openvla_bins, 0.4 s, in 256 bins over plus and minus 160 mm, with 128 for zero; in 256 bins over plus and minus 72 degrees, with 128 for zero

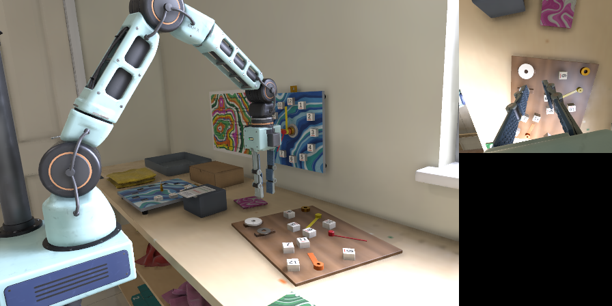R 103 102 945, 6 98 19, 74 -17 65, 37. Base. Camera 404, -7 -98 -18

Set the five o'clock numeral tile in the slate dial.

178 157 101 129 150 132 68 128 128 128
